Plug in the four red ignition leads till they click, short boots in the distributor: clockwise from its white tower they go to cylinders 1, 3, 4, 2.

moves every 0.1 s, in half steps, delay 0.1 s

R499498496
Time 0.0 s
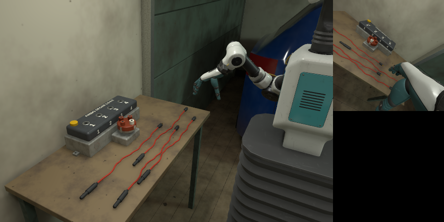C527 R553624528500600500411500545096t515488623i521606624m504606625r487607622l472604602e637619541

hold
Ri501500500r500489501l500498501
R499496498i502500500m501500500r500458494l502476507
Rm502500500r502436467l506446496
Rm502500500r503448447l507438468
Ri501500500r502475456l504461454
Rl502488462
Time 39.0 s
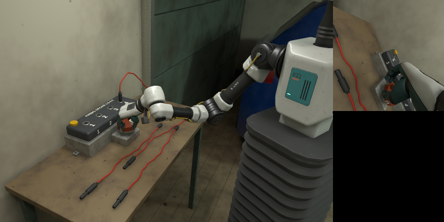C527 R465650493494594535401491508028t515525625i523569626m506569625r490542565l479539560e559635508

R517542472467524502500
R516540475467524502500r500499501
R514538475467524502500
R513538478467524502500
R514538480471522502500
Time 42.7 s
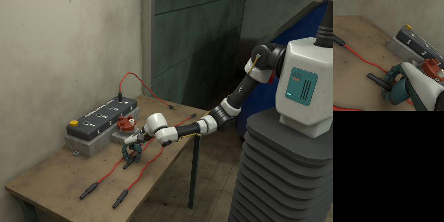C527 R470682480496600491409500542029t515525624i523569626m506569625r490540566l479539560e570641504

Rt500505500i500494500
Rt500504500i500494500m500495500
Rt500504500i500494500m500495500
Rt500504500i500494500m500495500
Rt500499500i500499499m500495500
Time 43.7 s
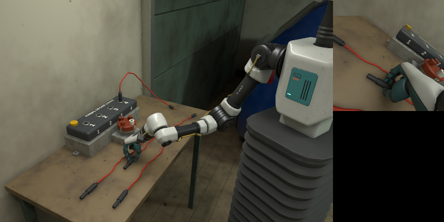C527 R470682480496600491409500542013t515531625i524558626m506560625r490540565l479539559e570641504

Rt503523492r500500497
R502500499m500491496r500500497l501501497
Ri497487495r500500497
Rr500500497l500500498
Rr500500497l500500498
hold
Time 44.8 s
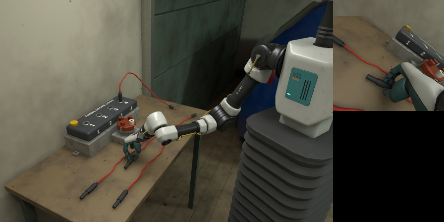C527 R470680480496600492409500542012t514532624i524558626m507559625r491541557l479541552e569641505

R488432519519484495500
R483436523527478492500t504523492m499492497r500501499l500500499
R483438528531474492500
R482440531533474492500
R482442532533474492500
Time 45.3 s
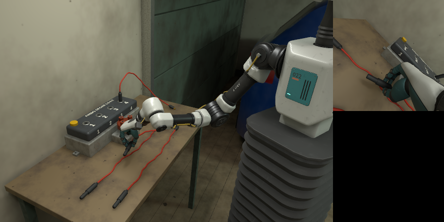C527 R466663487501599511404498527012t514532624i524558626m507560625r490542556l478542551e560636507

R480442533531474492500
R480442533531474492500
R481444535531474497500
R483446534532476501500
R484446536534474504500
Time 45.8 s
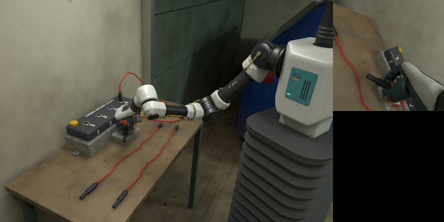C527 R461651496502594535400499507012t515532624i524558626m507560625r490542556l478542551e554632507

R482446537532474505500
R481448539532474505500
R482452543532474505500
R482456543532476505500
R481458546532476505500
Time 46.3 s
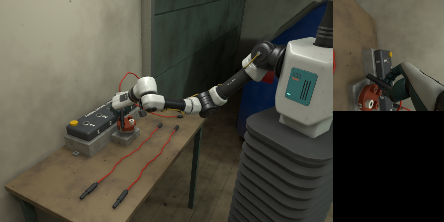C527 R456638506488580558401497484012t515532624i524558626m507560625r490542556l478542551e552628514

R478462549532474505500
R479470551533474507500t504523492i497486494m499492496r500501500
R479476551531474509500
R480484548529474515500
R481490546526474518500
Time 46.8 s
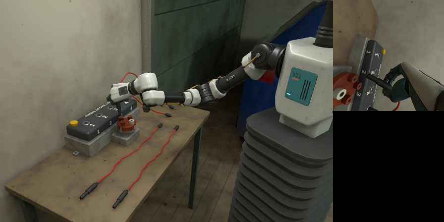C527 R449630519470561573407499462012t515532625i524558626m506559625r490543556l478542551e553623527

R484496547526476518500
R482498548529476519500
R480502548529474519500
R480504548526474518500
R480506548526474518500
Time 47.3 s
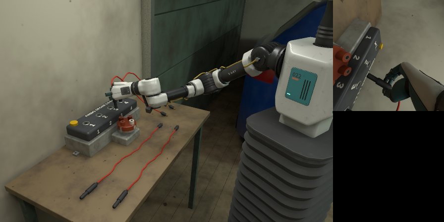C527 R443629532446536576418497443012t515532625i524558626m506559625r490543556l478542551e560613544

R483508541523478515500
R490508530517484511500
R493504520512488508500
R493504515511490507500
R492508518508490505500
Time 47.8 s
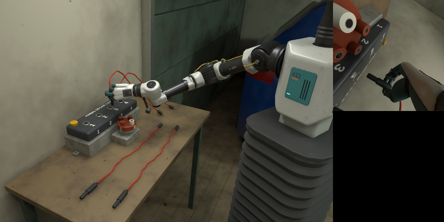C527 R438630541430517570429499430012t515532625i524558626m506559625r490543556l478542551e561605552

R488516526507492506500
R488520526507494506500
R494518517
R498508507503496501500
hold
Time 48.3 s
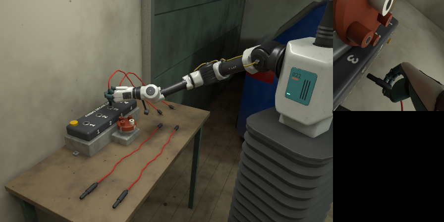C527 R435635547426509566433500425012t515531625i524558626m506559625r490543556l478542551e560605551

hold
hold
hold
hold
R502494495
Rt503522492i497485494m500493497
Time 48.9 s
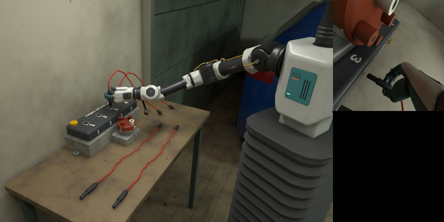C527 R435635547425509565434500425012t515531625i524558626m506559625r490543556l478542551e560604551

hold
hold
hold
hold
hold
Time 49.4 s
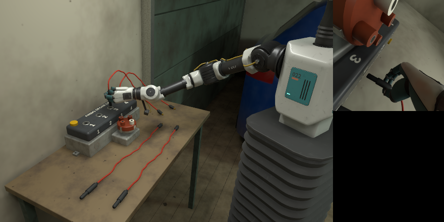C527 R435635547425509565434500425012t515532624i524558626m507559625r490543556l478542551e560605551

hold
hold
hold
R502500495499500503500
R502504495496500506500
R502510495
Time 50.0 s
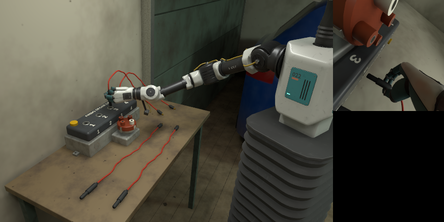C527 R435636547425509565434499425012t515532624i524558626m507559625r490543556l478542551e560606550

R502510495
R502514495
R502512495
R503506497
hold
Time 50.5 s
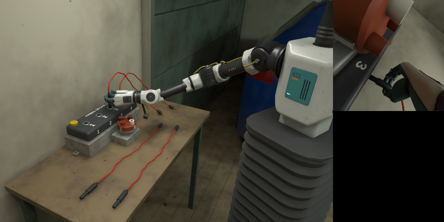C527 R435639546425508565434497425012t515532624i524558626m507559625r490543556l478542551e560608548

hold
hold
R503500497t504527489i496481492m499491496
R503508497t507542478i494474487m499483492r500500501l500500501
R504514499t508550469i493469483m498479488
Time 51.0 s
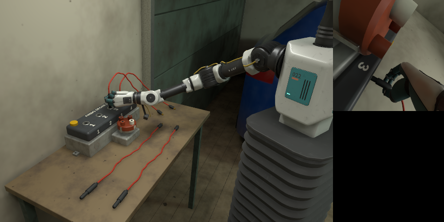C527 R435641546425508565434497425012t515532624i524558626m507559625r490543556l478542551e560609548

R506516498r499500500
R506520500500502500500i492469483m496478488l501500499
R505518502t509549469i493468482
R505524502
R508526503
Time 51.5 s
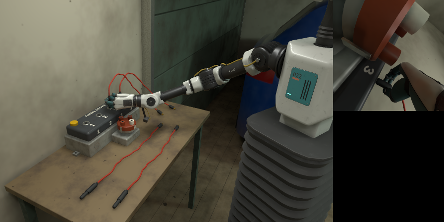C527 R435643546425507566434496425011t514533624i524558626m507559625r489543556l478542551e560611546

R508530503
R506536504t510550468i495471485m497476485
R505538502
R505530502500500496500
R507524502
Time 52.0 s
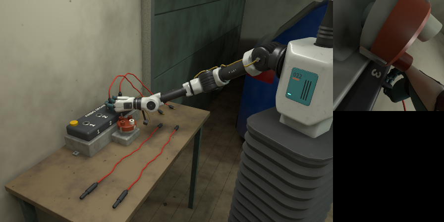C527 R435647547425506565434495425011t512533624i523558626m507559625r489543556l478542551e559612544

R507524502
hold
hold
R506514500
R504506499
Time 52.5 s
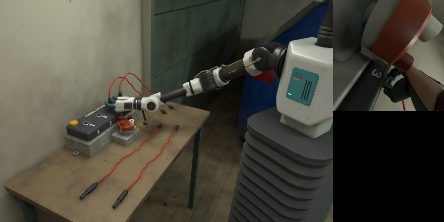C527 R435647547425506565434495425011t512533624i523558626m506559625r489543556l478542551e559612544

R503498497
R502492495
R500492496
hold
hold
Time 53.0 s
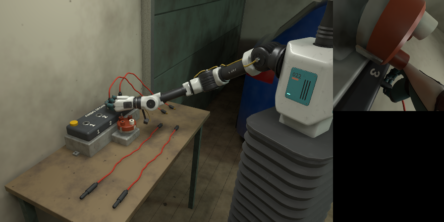C527 R435646547425508566434497425011t514533624i523558626m507559625r489543556l478542551e559612545

Rt504529488i498484494m499487494
R502494495t499500500i499500500m500499500
Rt500498500i499502500m500502500
Rt499497500i499504500m500504500
Rt500492499i500511499m500511499r500499502l500499501
Rt501491499i500511499m499511500r500499504l500498505
Rt501494499i500508499m499506500l500499504
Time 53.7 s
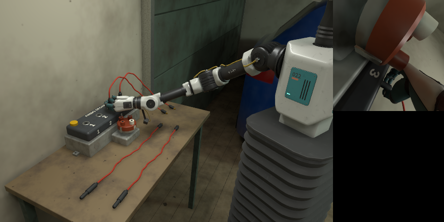C527 R435646546425508566434497425021t514528624i523563626m507564625r489542557l478541551e559612545

Rt501499500i500502500r501497504l500499503
Rr500499505l501499504
Rr500499505l501499504
Rl501500504
R505496496i501500500r500500502
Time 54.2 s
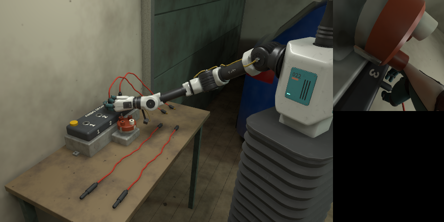C527 R435646546425508566434497425032t515523624i523570625m506570625r490540565l479539558e559612545

R513492489
R527488475
R533486462496502500500
R532486454489506500500
R524488450480512497500
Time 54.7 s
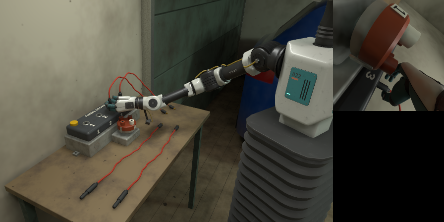C527 R438645543425509566434496425032t515523624i524570625m506570625r490540566l479539560e562612547

R517492449473518495500
R510494447467520493500
R509496445466522494500
R509496445465522492500
R509498445465520492500
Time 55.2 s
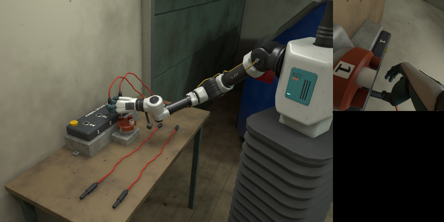C527 R443645531436528571424483438032t515523624i524570625m506570625r490540566l479539560e565622540

R508496448467520493500t501502500i499498500m500499500
R509496450467522493500t501510498i499494499m500495499r500500498l500500498
R510496447466522494500t501504500i500498500m500498500r500500499l500500499
R510496443466520494500t501512498i500494499m500494499r500500498l500500498
R511496440466520494500t499495502i500503501m500502501r500500501l500500501
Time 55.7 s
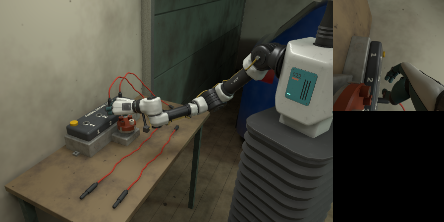C527 R445646518451553569413473459022t516529623i523566625m506567625r490540565l478539558e563630526

R510496443466522494500t499495501
R510498443465522492500
R510498443465522492500
R512496442466520494500
R512496442466520494500l501500500
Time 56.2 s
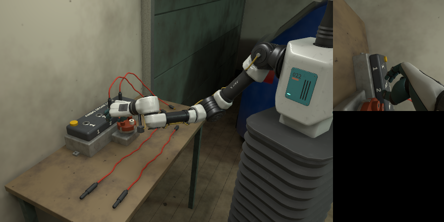C527 R449647501469577556405471488029t515525624i523569626m506568625r490540566l478539559e558634507

R513498444466520494500
R510498447467522491500
R509498452467522491500
R509496456466522494500
R510498460466520494500
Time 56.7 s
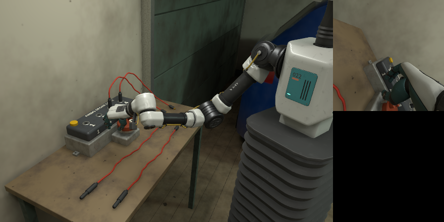C527 R451648489481591537404476511029t515525624i523569626m506569625r490540566l479539559e554634497

R510498460466520494500
R510498460465520492500
R510498460466520494500
R510498464468520495500
R509498469473516495500
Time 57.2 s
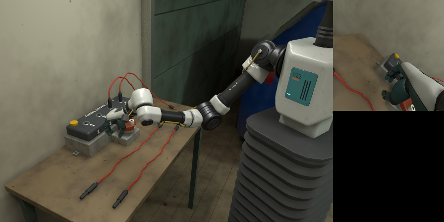C527 R454649478491599511406488533029t515525624i523569626m506569625r490540566l479539559e551632491

R508498476479512495500
R507498480483510496500
R506498487489506498500
R505496492493504498500
R503496497
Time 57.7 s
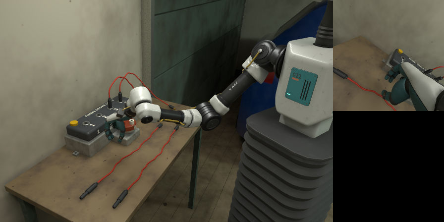C527 R455649471495600493410499544029t515525624i523569626m506569625r490540566l479539559e550631489

hold
hold
R504496499
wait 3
R503498501
hold
hold
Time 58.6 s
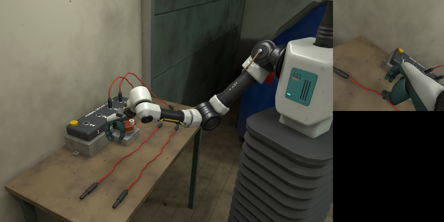C527 R455649470496600492411499545029t515525624i523569626m506569625r490540566l479539559e550631489

hold
hold
B505503500
B515508499
B526514499
B534519498
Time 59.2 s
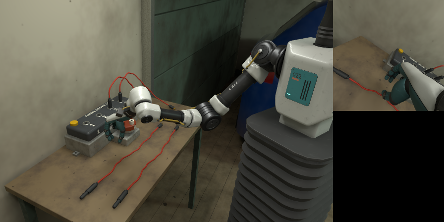C527 R455649470495600492411499545029t515525624i523569626m506569625r490540566l479539559e549631487

B540523498
B545525498
B545525498
B541523498
B535520498
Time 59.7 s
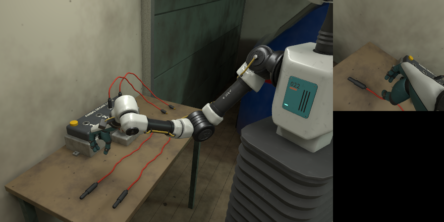C527 R444650448496600493411499545029t515525624i523569626m506569625r490540566l479539559e539631467

B528515499
B518510499
hold
hold
R506494504
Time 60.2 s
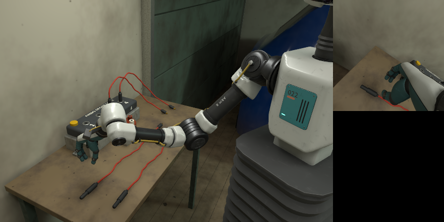C527 R437650436496600493411500546029t515525624i523569626m506569625r490540566l479539559e533631455

hold
hold
hold
hold
hold
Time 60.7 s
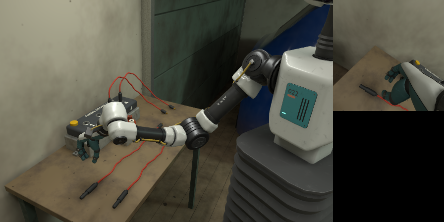C527 R438650437496600492411499546029t515525624i523569626m506569625r490540566l479539559e533631455

hold
R504498500
R504516500
R504538500
R504562500
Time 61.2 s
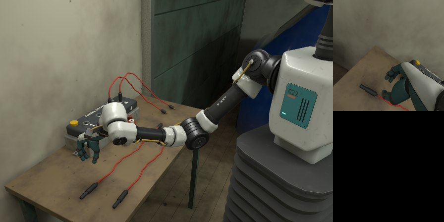C527 R438651437495600492411499546029t515525624i523569626m506569625r490540566l479539559e533631455

R505572502
R504572500
R503562501498500501500
R502548499
R501536497
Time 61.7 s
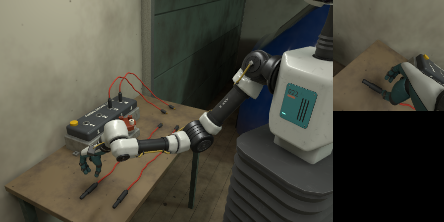C527 R438668438496600492411500546029t515525624i523569626m506569625r490540566l479539559e538634455

R501522497
R503516497
hold
hold
hold
